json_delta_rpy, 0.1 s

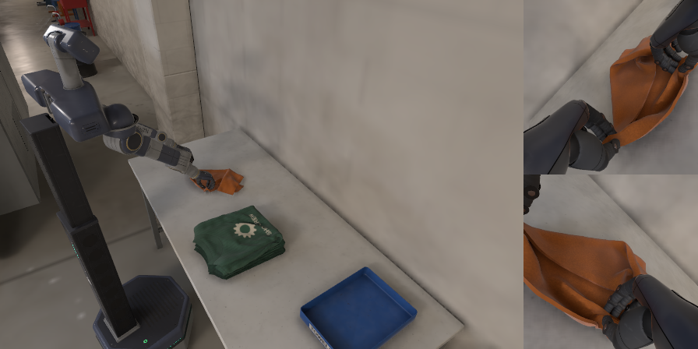R 534 43 16, 1 0 -100, 100 -3 1, 5, tips 17 44 119, 21 63 124, 4 65 124, -13 65 122, -28 67 109. L 549 240 61, 3 -2 -100, -88 47 -4, 0, tips 19 -47 121, 19 -62 126, 4 -56 125, -13 -52 121, -27 -54 109. Base. Camera -288 -1315 1231, 55 59 -59, 73 -68 -1

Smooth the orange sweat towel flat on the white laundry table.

{"right": {"grip": 0.02}}
